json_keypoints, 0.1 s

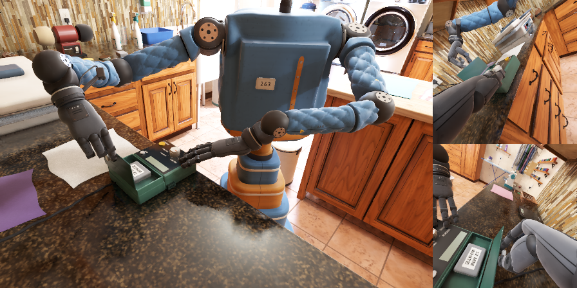R 479 -492 128, -9 15 -98, 83 55 1, 2, tips 16 32 123, 24 57 125, 6 45 64, -14 43 57. L 392 -226 16, 0 -21 -98, 3 98 -21, 28, tips 58 -103 74, 33 -142 96, 6 -153 100, -22 -144 97. Camera 977 -267 479, -84 5 -53, 4 100 4
{"right": {"points": [489.6, -509.7, 246.2, 469.7, -497.8, 127.9, 488.2, -485.6, 128.1], "thumb": [15.9, 32.5, 123.3], "index": [24.4, 57.3, 125.4], "middle": [5.6, 44.9, 63.6], "ring": [-13.5, 42.5, 56.7]}, "left": {"points": [391.8, -200.3, 132.8, 392.3, -202.5, 10.4, 391.0, -249.7, 20.8], "thumb": [58.4, -102.8, 73.7], "index": [33.3, -142.0, 96.2], "middle": [5.6, -153.3, 100.3], "ring": [-21.9, -144.3, 96.7]}}

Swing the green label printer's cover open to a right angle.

{"right": {"points": [489.8, -509.8, 246.5, 468.8, -498.6, 128.3, 489.0, -485.2, 128.5], "thumb": [15.9, 30.0, 123.3], "index": [24.4, 58.1, 124.3], "middle": [5.6, 44.4, 63.9], "ring": [-13.4, 42.2, 56.9]}, "left": {"points": [392.2, -201.9, 126.3, 391.9, -206.2, 5.2, 391.1, -239.1, 11.0], "index": [33.3, -140.6, 97.8], "middle": [5.6, -140.4, 113.3], "ring": [-21.4, -143.9, 96.9]}}
